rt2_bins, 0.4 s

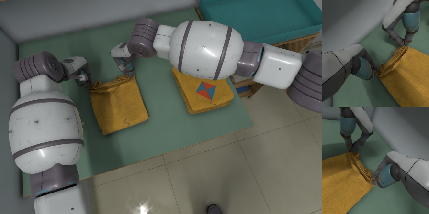R 855 63 69, -14 0 -99, 94 30 -13, 0, tips 19 48 154, 25 65 155, 6 62 154. L 880 223 70, -13 1 -99, -88 46 12, 0, tips 15 -52 153, 27 -65 155, 6 -63 155. Base. Camera 435 161 721, 32 -20 -93, -49 -87 2

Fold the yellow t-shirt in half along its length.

0 116 130 143 127 113 128 255 128 128 128 128 128 128 128 128 128 116 130 143 127 113 128 255 128 128 128 128 128 128 128 128 128 128 128 128
